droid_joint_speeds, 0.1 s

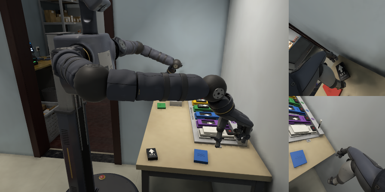R joints 90 47 -96 74 98 -48 -11, 671 -261 983, 0 -1 -100, 82 57 0, 79, tips 15 0 125, 24 93 126, 6 94 126, -10 40 66, -21 39 60. L joints 26 85 -48 80 72 -100 152, 291 664 861, 0 0 -100, 92 -39 0, 77, tips 15 -1 124, 24 -92 125, 6 -93 125, -10 -40 66, -22 -39 59. Torso joints 706. Base. Camera 561 -880 1346, -26 90 -34, 96 27 -1

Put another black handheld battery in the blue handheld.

[0.00, 0.00, 0.00, 0.00, 0.00, 0.00, 0.00, 0.17, 0.000, 0.000, 0.000, 0.000, 0.000, 0.000, 0.000, 0.000, 0.000, 0.000, 0.000, 0.000, 0.000, 0.000, 0.000, -0.04, -0.11, -0.03, -0.11, -0.06, 0.09, 0.00, 0.28, 0.000, -0.014, 0.000, 0.000, 0.019, 0.000, 0.000, 0.019, 0.000, 0.000, 0.000, 0.000, 0.000, 0.000, 0.000, 0.000, 0.000, 0.000, 0.00]
